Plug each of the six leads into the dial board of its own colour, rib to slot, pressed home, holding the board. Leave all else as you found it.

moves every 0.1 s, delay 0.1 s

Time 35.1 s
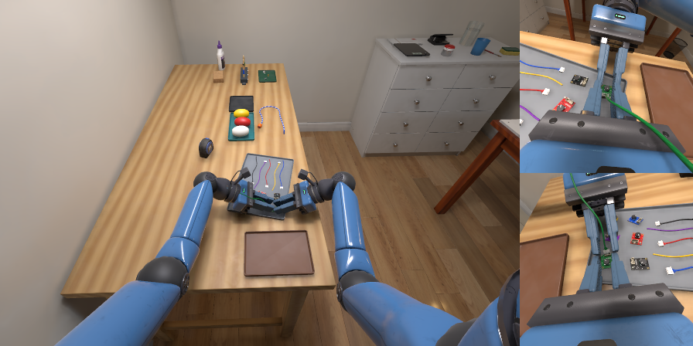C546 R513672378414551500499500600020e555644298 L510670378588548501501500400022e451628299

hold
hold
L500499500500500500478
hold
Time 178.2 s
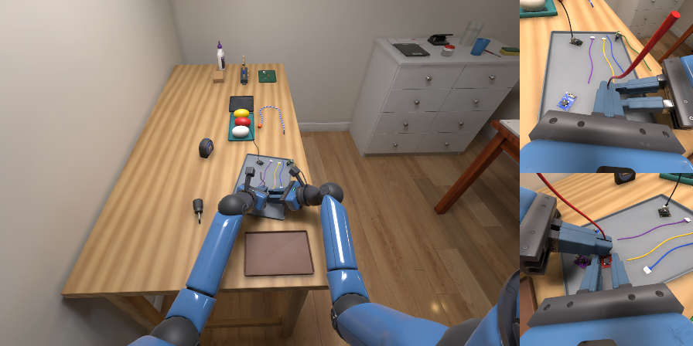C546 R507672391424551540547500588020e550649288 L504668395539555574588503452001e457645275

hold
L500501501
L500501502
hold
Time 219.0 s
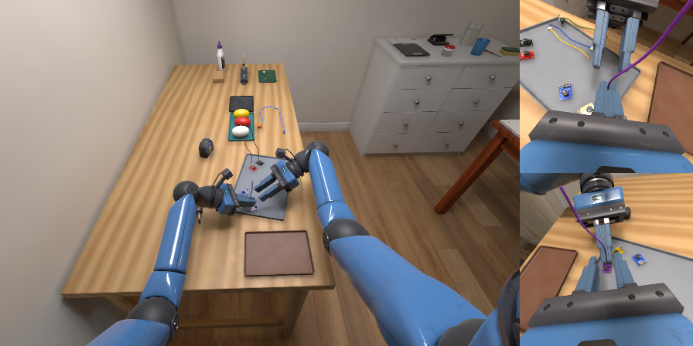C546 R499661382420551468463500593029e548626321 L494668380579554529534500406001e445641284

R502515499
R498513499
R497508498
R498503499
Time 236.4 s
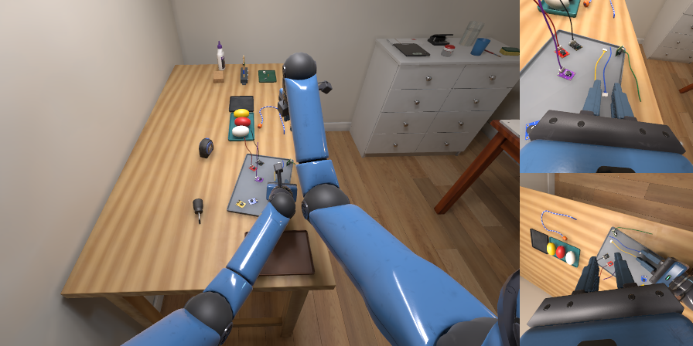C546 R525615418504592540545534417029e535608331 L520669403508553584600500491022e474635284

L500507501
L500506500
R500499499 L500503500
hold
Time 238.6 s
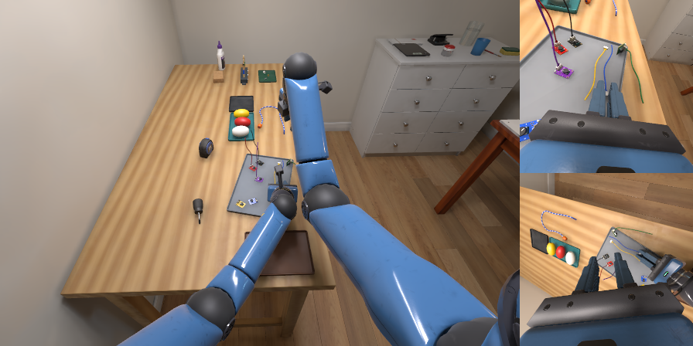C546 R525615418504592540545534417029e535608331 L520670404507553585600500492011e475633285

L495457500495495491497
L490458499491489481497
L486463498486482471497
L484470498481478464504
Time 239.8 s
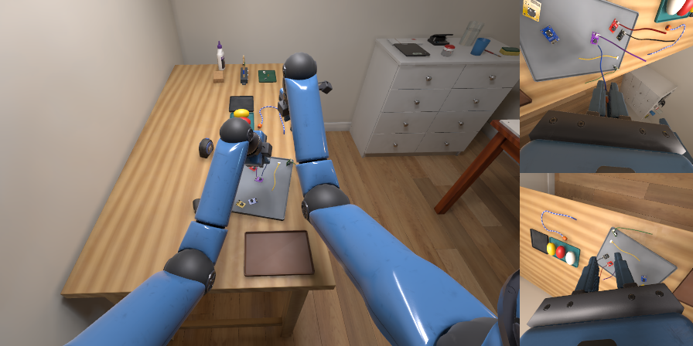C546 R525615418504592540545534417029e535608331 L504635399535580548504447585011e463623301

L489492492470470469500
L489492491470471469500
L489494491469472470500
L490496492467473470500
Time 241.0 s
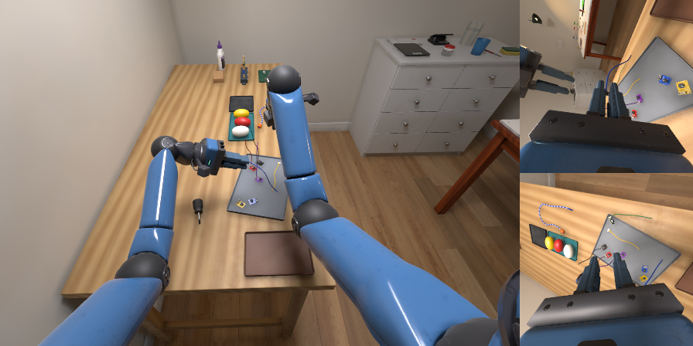C546 R512619409503590543540538417026e528617324 L489631389592534519469593480011e440627300

R452528463502505504500 L485514498461491468500
R455530465503504504500 L484518498463494468500
R463527472502503504500 L485517499470496474500
R475520480501502503500 L489513500479498482500
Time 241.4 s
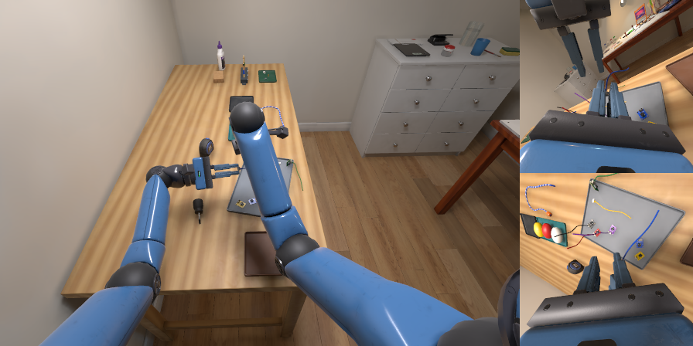C546 R491631393501588547532544416026e519629310 L482637388598499521516567428011e435630297

R487511489 L494507500488499490500
R496504496
R499500500500500500500
L501500500500500500500
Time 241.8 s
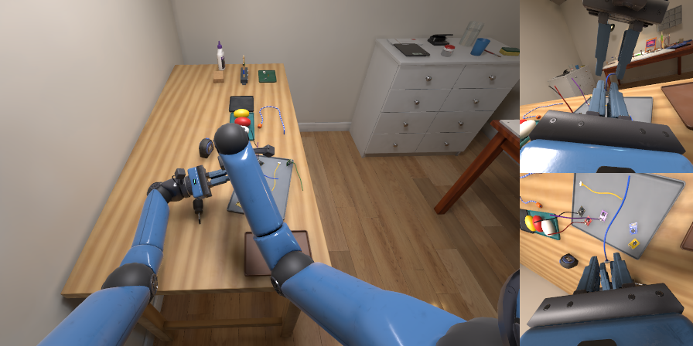C546 R484637387500588548529546416026e518633305 L479641388596487525528546416011e434630297

R500499500
hold
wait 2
R501499500
hold
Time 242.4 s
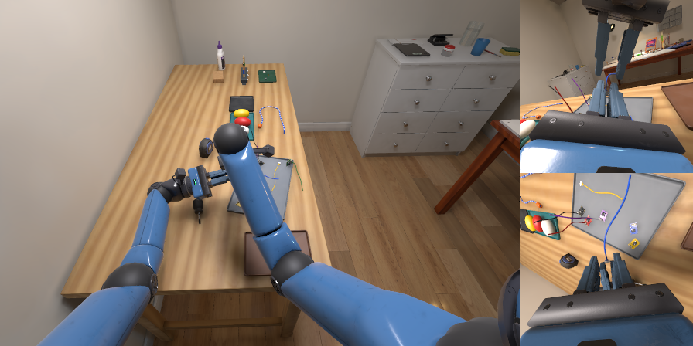C546 R484636387500588548529546416026e517633305 L479641389596487525528546416011e434630297

hold
R500506503501500501497
R499512507501501501491
R499513507
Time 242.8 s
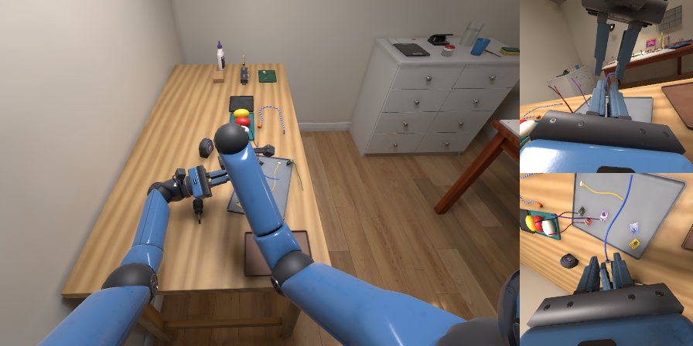C546 R484637388499588548529546416026e518633305 L479641389596487525528546416011e434630297

R499510505
R499508503
R499505501
R499502500
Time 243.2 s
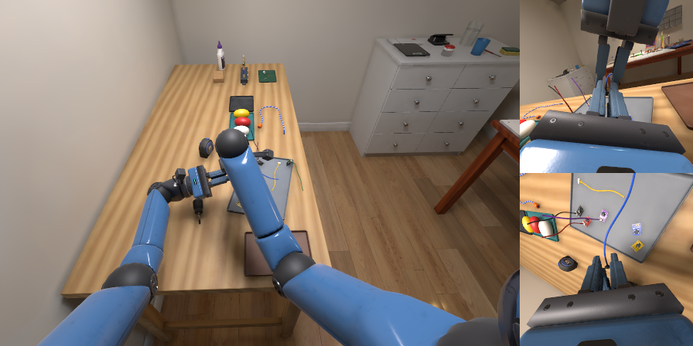C546 R483642391500588548528546416017e519633304 L479641388596487525528546416011e434630297

hold
hold
R500499500500500500489
hold
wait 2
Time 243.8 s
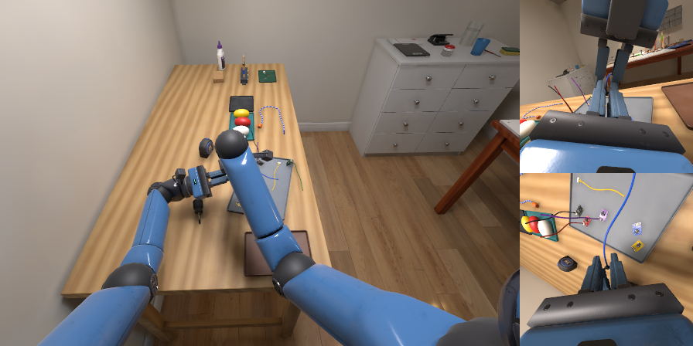C546 R483643391500588548528546416017e518633304 L479641388596487525528546416011e434630297

hold
hold
hold
hold
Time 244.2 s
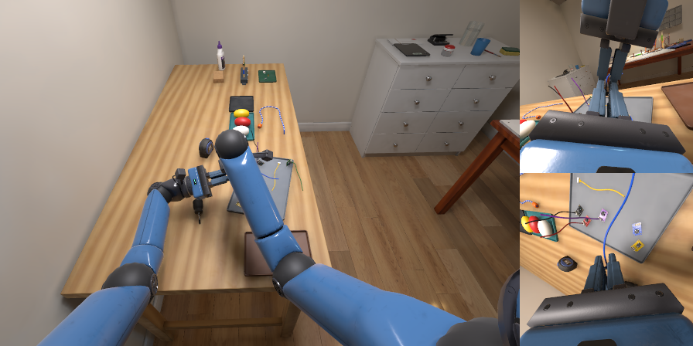C546 R483643391500588548528546416011e518633304 L479641388596487525528546416011e434630297

L500499499500500500511
hold
R500500500
L500500500
hold
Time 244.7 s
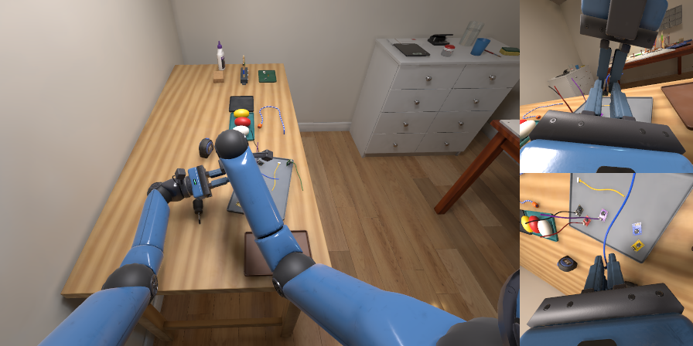C546 R483643391500588548528546416011e518633304 L479641388596487525528546416022e434630297

hold
L498501500
L495503500
L491506500500501500500
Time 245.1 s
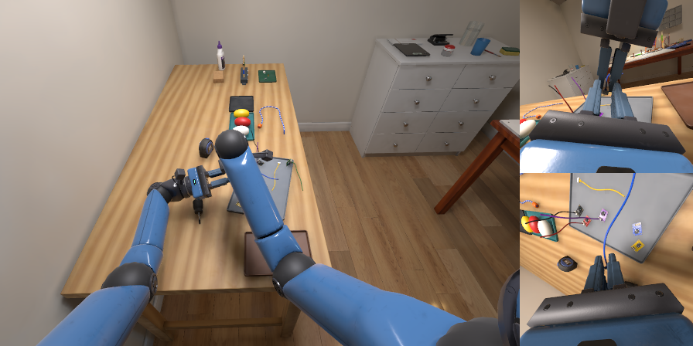C546 R483643391500588548528546416011e518633304 L478641389596487525528546416022e434630297

L489510499498502501500
R501501499498503503500 L492511497492503506514
R503504499495510508500 L500511494485505513500
R507508498490519513500 L507511492479504518500
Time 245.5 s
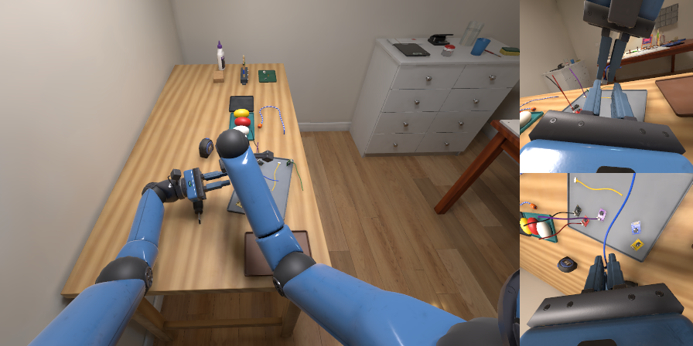C546 R483643391498589546523545414011e519633304 L475646388597495522522541411022e432627299

R509511496485527518500 L512511491476499520500
R510512495482533521500 L513512490476494521500
R510512494479538522500 L513513491477488521500
R509513494476541521500 L514513493481485518500
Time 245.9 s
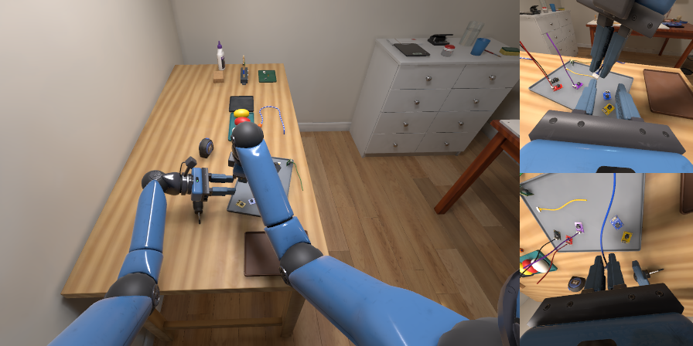C546 R487649389489596527472523407011e522632309 L480651384592532521518513402036e435634293

R508512494474541518500 L515513496487486512500
R508510495473541516500 L514514500493490506500
R507510496472541514500 L511512502497496502500
R506509497471541512500 L508508502499499501500
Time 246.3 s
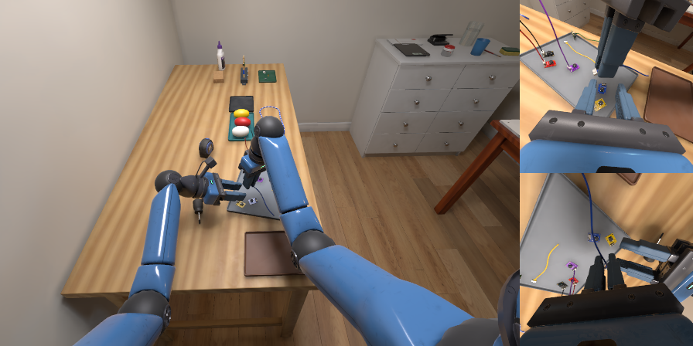C546 R491654387471596501421477443011e529628315 L486657383581551530534500406036e441639286

R506508497470541510500 L504504502
R507507498468540509500
R507506499467538508500
R507507501465537507500 L500499499
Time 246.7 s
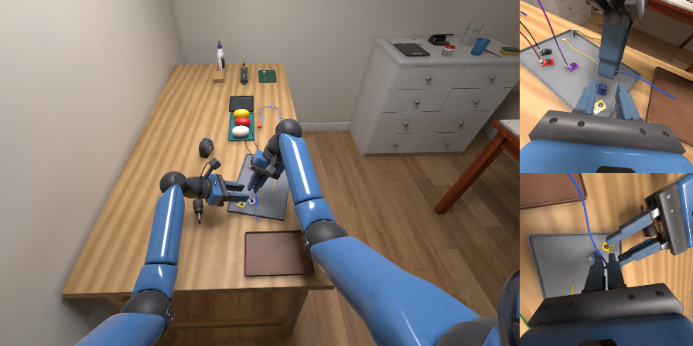C546 R493657386451585481413453515011e536625319 L487659383580551530535500406036e442639286

R507508502464536506500
R507507503463534505500
R507508503463532504500
R504510502467527504500
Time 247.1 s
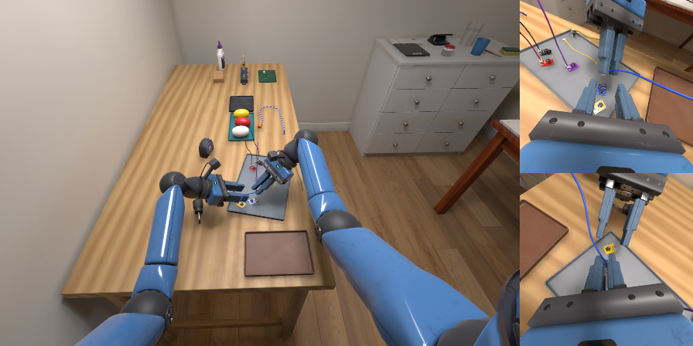C546 R496661386430565470443475578011e543621324 L487659383580551530535500406036e442639286

R499513499476518503500
R496513498486510501500
R496510498495504500500
R497507499499501500500
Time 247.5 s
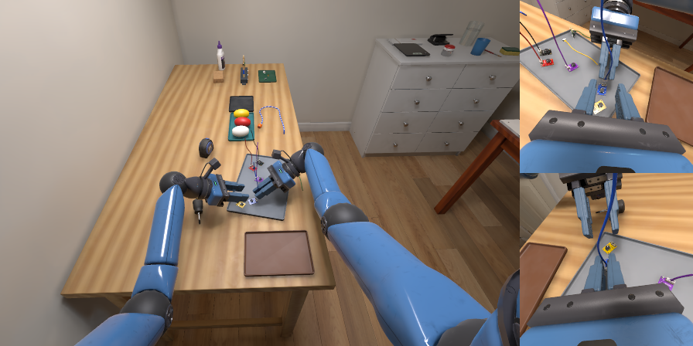C546 R496666386421552469464501593011e546618326 L487659383580551530535500406036e442639286

R498503499
hold
hold
hold
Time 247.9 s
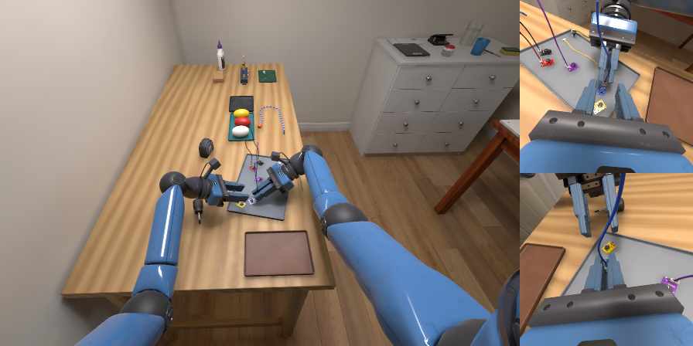C546 R495668386421552469465501593011e546618326 L487659383580551530535500406036e442639286

hold
hold
hold
hold
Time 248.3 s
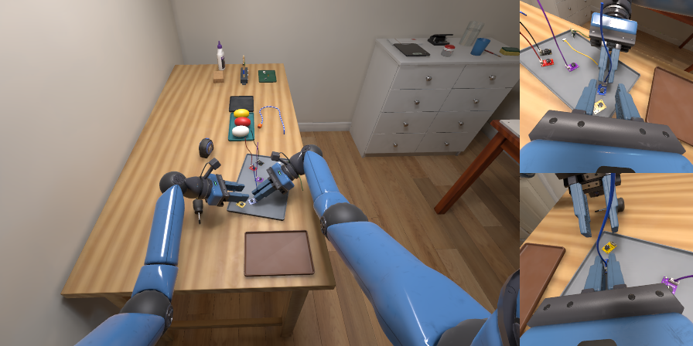C546 R495668386421552469464501593011e546618326 L487659383581551530535500406036e442639286

hold
R500500500501503500500 L508499502498500499488
R500500500502505500500 L516499504496501498500
R500501500 L518500505496501498500
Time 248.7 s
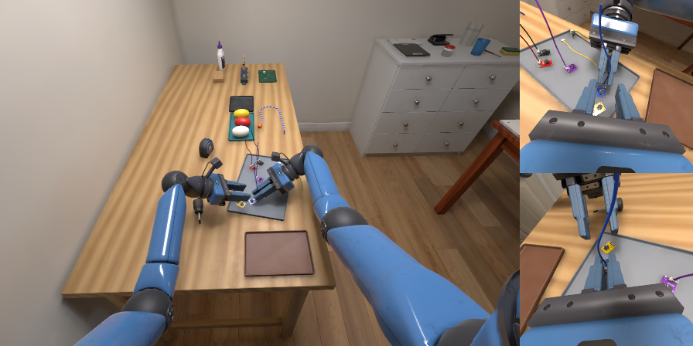C546 R496668386420553472467500594011e546620325 L490659384581551528534498406036e443639287

R500502500 L516500505496500499500
R500502500 L513499504497500499500
R500502500500501500500 L509500502498500499500
R500502500 L505500501498500500500
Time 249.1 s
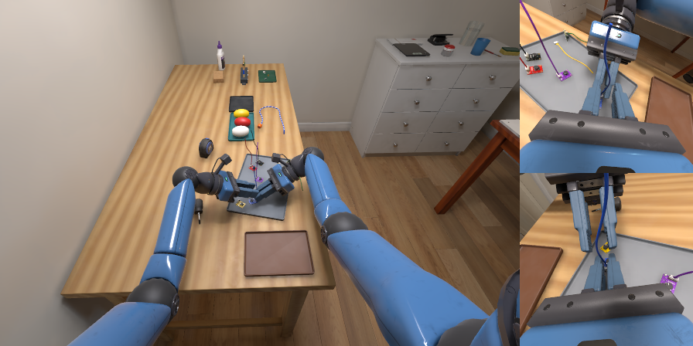C546 R495668386419553474469499595011e546623323 L496659386582551525534492406024e445636291

L502499500499500500500
L501499500
hold
L500500500500500500476
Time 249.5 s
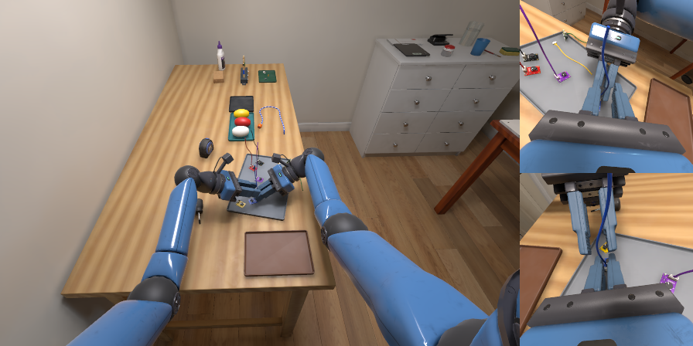C546 R495668387419553474469499595011e547623323 L497659386582551524534491406024e446635292

hold
hold
hold
hold
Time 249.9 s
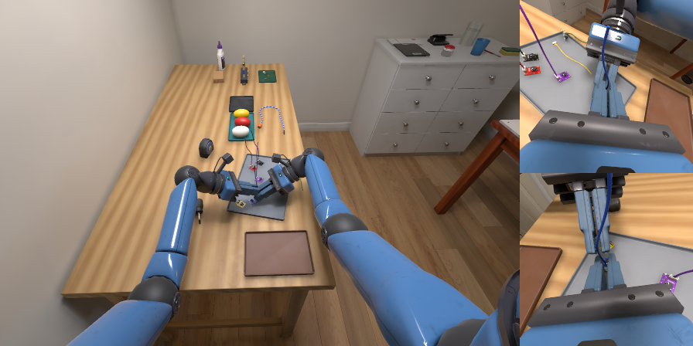C546 R495668387419553474469499595011e547623323 L497659386582551524534491406002e446635292

hold
hold
hold
R500502500500500500510
R500502500500500500505
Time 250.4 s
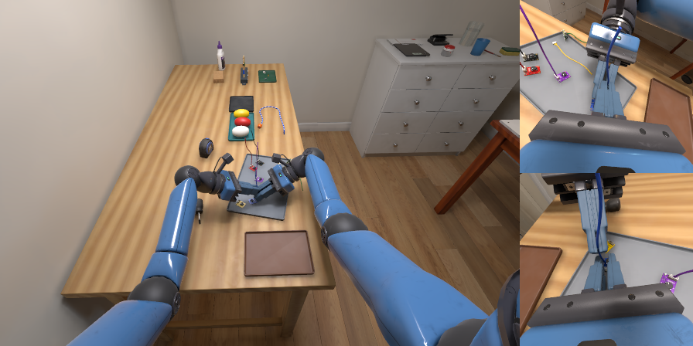C546 R495668387419552474469499595011e547623323 L497659386582551524534491406001e446635292

hold
hold
hold
hold
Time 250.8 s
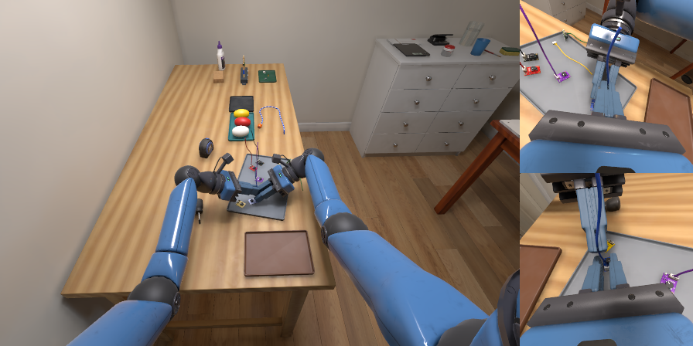C546 R495669386419552474470499595016e547623323 L497659386582551524534491406001e446635292

R499498499
R499496499
R500496499 L500500500
hold
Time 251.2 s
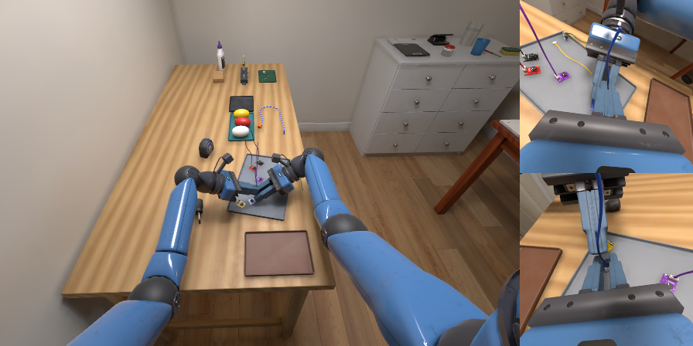C546 R495668386419553474469499595016e547623323 L497659386582551524534491406001e446635292

hold
hold
hold
hold
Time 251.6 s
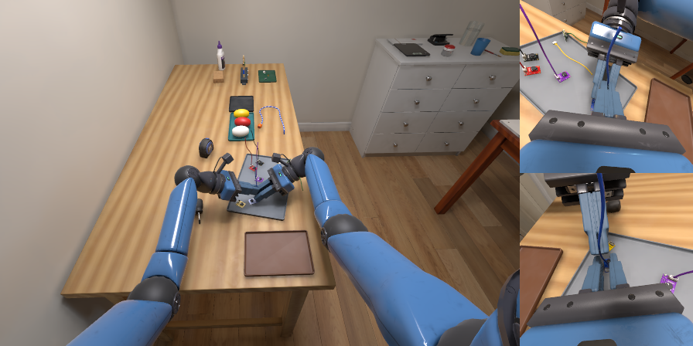C546 R495668386419553474469499595016e547624322 L497659386582551524534491406001e446635292

R500499501500500500484
hold
L500499500
hold
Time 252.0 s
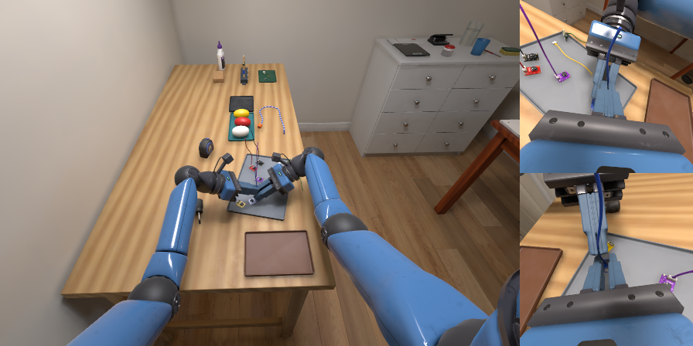C546 R495668387419553474469499595006e547623323 L497659386582551524534491406001e446635292

hold
hold
L500499499500500500529
hold
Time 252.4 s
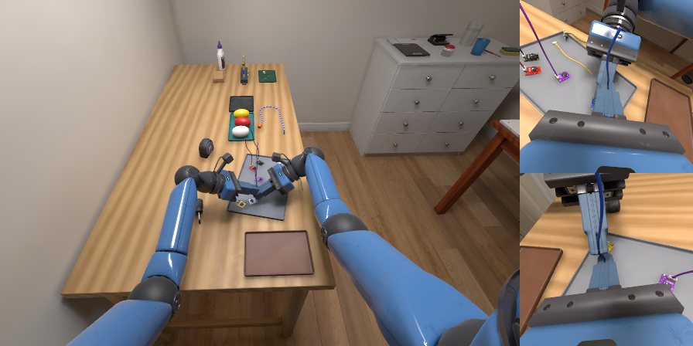C546 R495668387419552474469499595001e547623323 L497659386582551525534491406001e446635292

hold
hold
L500500500
hold
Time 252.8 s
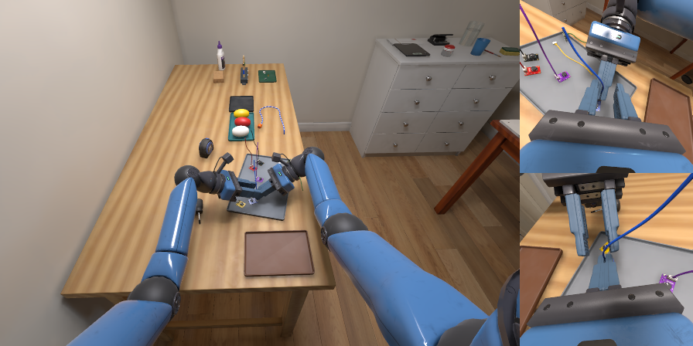C546 R495668387419552474469499595001e547623323 L497659386582551524534491406030e446635292

L499500500
L494499499501500500500
L488498498503500501500
L484503497504500501500
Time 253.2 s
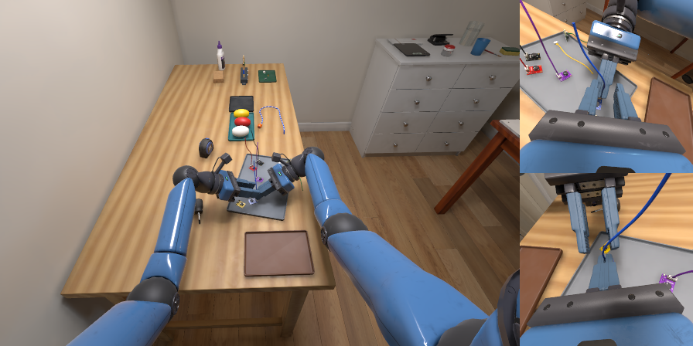C546 R495668387419552474469499595001e546623323 L495659386582551525534492406030e445635291

L483509497504500501500
L488513499504500502500
L494515500504500502500
L499515501
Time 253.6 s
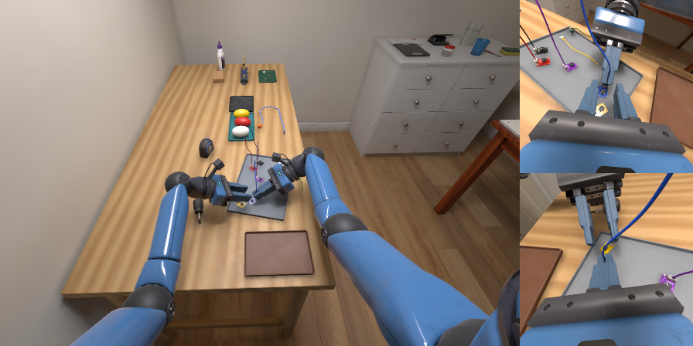C546 R495668387419553474469499595001e547623323 L490663385581551528534499406030e443638289

L502512501
L503506500
L501502500
hold
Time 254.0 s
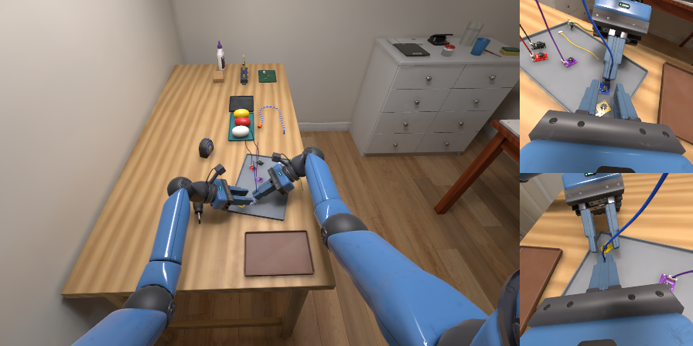C546 R495668387419553474469499595001e547623323 L490667385581551529534500406030e443638288

hold
hold
hold
L502502501501500499500
L505505502
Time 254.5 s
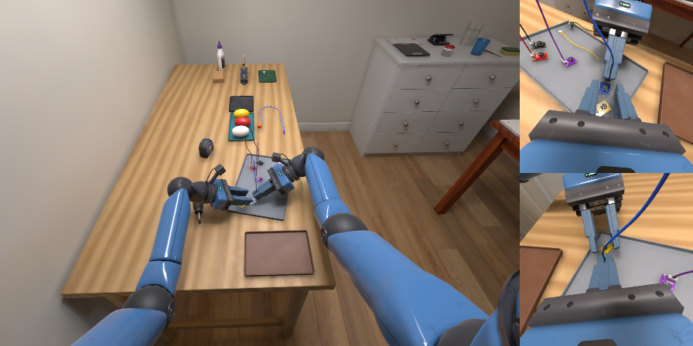C546 R495668387419553474469499595001e547623323 L490667385581551529534500406030e443638288

L505507501500500499500
L505507501
L504506501
L502505501
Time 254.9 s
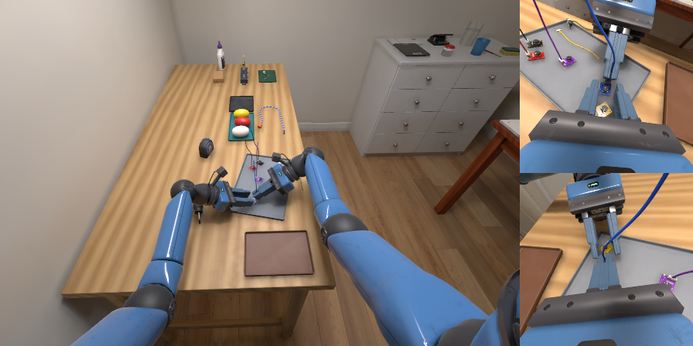C546 R495668387419553474469499595001e547623323 L492670386582550529534500406030e444637289

L501503500
L500502499
L500501499
L500500500
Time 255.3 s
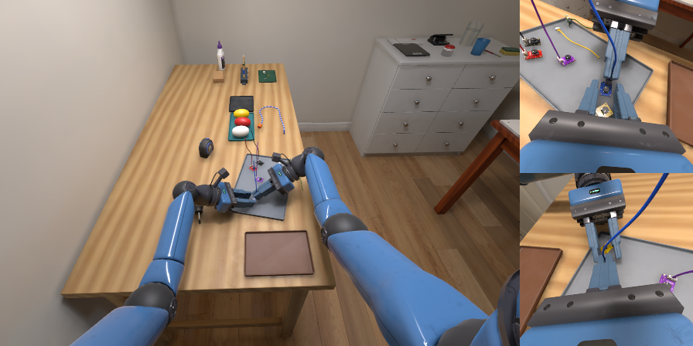C546 R495668387419553474469499595001e547623323 L493672386582550529534500406030e444637289

L500500500500500500470
hold
hold
hold
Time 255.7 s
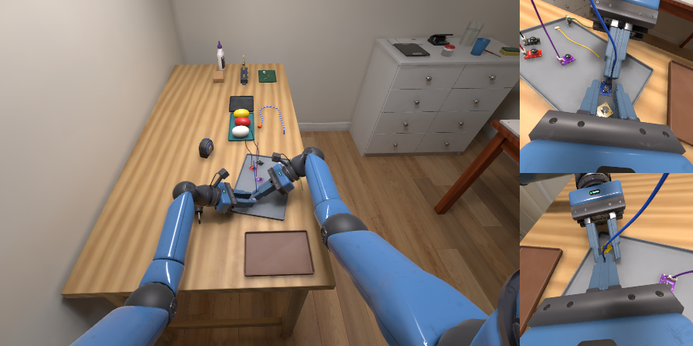C546 R495668387419553474469499595001e547623323 L493672386582550529534500406022e444637289

hold
hold
R500501499
R500502499
R500502500
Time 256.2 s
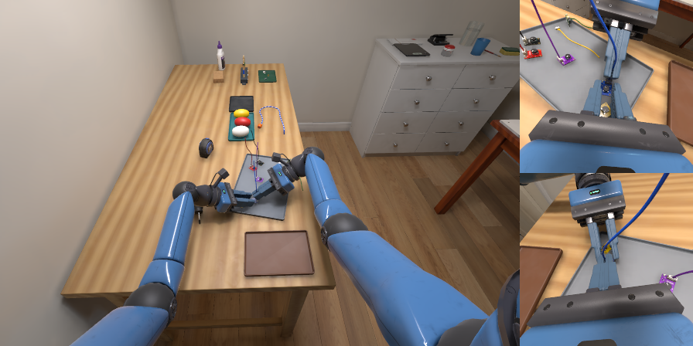C546 R495668386419552474469499595001e547623323 L493672386582550529534500406021e444637289

R500503500
hold
R499504499
hold
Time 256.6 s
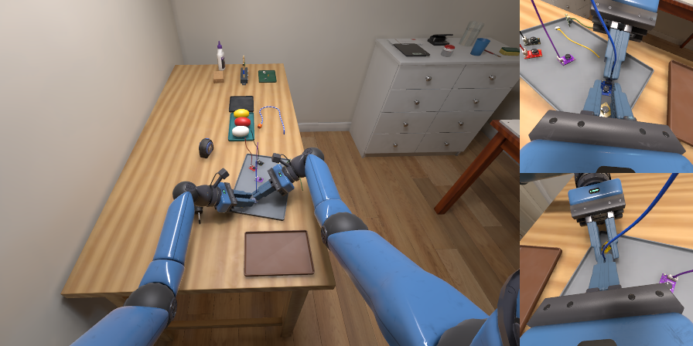C546 R495668387419552474469499595001e547623323 L492672386581550529534500406021e444637289

hold
hold
hold
R500505499
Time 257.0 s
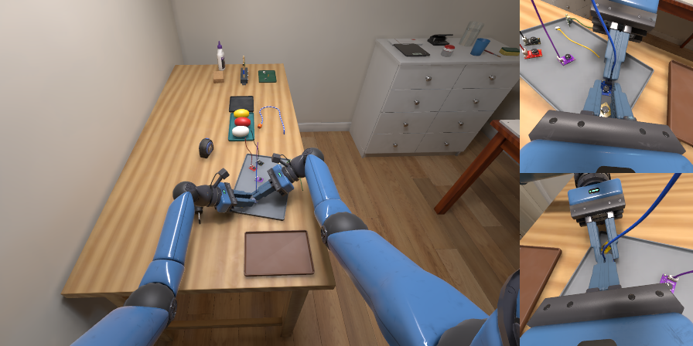C546 R495669387419552474469499595001e547623323 L493672386581550529534500406021e444637290

R500506499
R501507499
R501508499
R500509499
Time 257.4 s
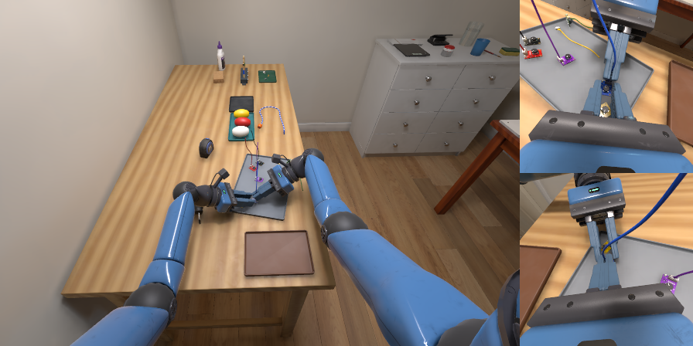C546 R495669387418552474469499595001e547622324 L493672387581550530534500406021e444637290

R500509499
R500508499
hold
hold
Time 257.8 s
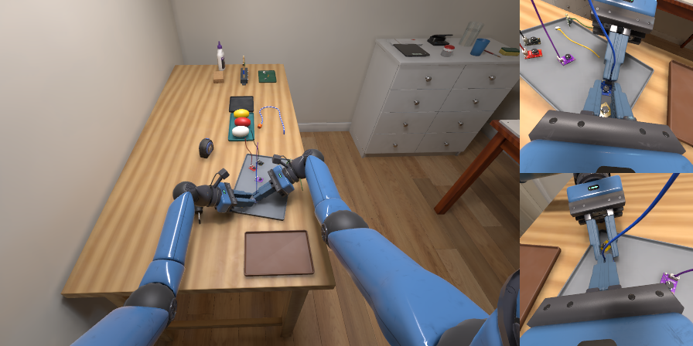C546 R495670387418551474469499595001e547622324 L492672387581550530534500406021e444637290

hold
R499506499
R499504499
R499502499
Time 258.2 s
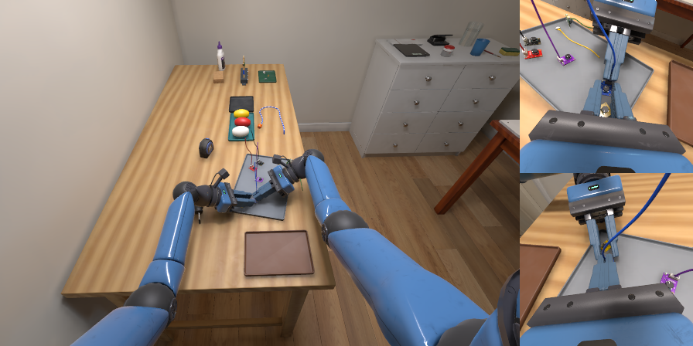C546 R495670387418552474469499595001e547622324 L492672387581550530534500406021e444637290

R500501500500500499521
R500500500
hold
hold
